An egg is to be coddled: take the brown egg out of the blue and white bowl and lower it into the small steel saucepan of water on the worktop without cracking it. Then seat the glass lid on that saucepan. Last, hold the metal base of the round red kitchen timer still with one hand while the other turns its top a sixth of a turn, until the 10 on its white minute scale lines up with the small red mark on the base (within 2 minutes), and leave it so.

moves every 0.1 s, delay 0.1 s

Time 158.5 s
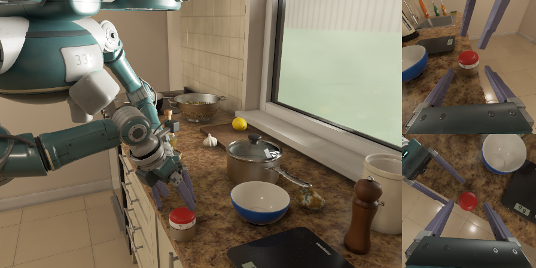C520 R486600410532588535574500433073e417551365 L484612424529541414405500468076e446565522

hold
L500501501500500500500
hold
hold
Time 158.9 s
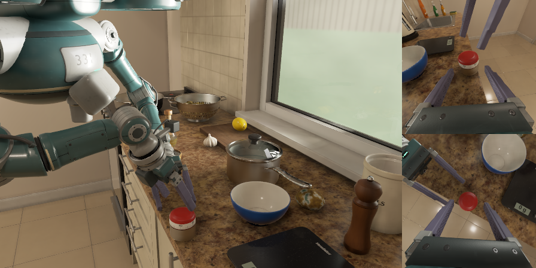C520 R486600410532588535574500433073e417551365 L484612424529541413405500468076e447564522

R501508502 L503505492
R503517504 L506511483
R504524505499499501500 L509516476
R504526505 L510519474
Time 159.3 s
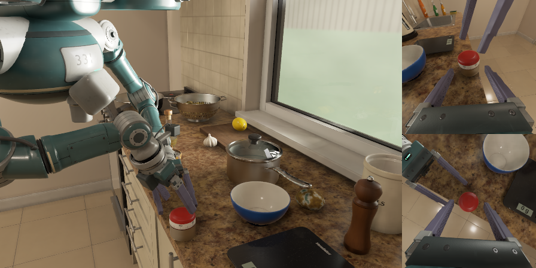C520 R487605411531588535575500433073e418553368 L486615419529540413405500468076e450566515

R503523504 L508516477
R502517503 L505511483
R502509502 L503506492
hold
